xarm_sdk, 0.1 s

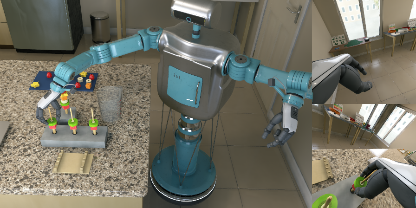R 722 -313 115, 7 15 -99, 91 -42 0, 31, tips 15 21 124, 21 68 126, 4 68 125. L 456 509 291, 34 -37 -87, -73 -68 0, 14, tips 15 -27 124, 15 -67 125, 7 -44 74. Base. Camera 1266 604 991, -65 -44 -62, -59 81 4
right.set_servo_cartesian([721.8, -312.6, 115.0, 179.9, -9.5, 65.2])
right.set_gripper_position(279)
right.move_thumb(15.3, 21.3, 124.5)
right.move_index(21.5, 67.9, 125.5)
right.move_middle(4.4, 67.8, 125.2)
left.set_servo_cartesian([456.1, 508.7, 290.9, 179.9, -29.9, -47.2])
left.set_gripper_position(122)
left.move_thumb(15.2, -26.6, 124.2)
left.move_index(15.4, -67.0, 125.2)
left.move_middle(6.5, -43.8, 74.5)
base.move(0.0, 0.0, 0.0)

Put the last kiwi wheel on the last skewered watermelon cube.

right.set_servo_cartesian([721.6, -312.5, 116.0, 179.9, -9.5, 65.1])
right.set_gripper_position(256)
right.move_thumb(15.3, 20.3, 124.4)
right.move_index(21.5, 66.9, 125.6)
right.move_middle(4.4, 66.8, 125.2)
left.set_servo_cartesian([456.2, 509.0, 291.1, 179.9, -29.9, -47.1])
left.set_gripper_position(127)
left.move_thumb(15.0, -26.6, 124.2)
left.move_index(15.8, -66.1, 125.2)
left.move_middle(6.5, -43.9, 74.0)
base.move(0.1, 0.0, 0.0)
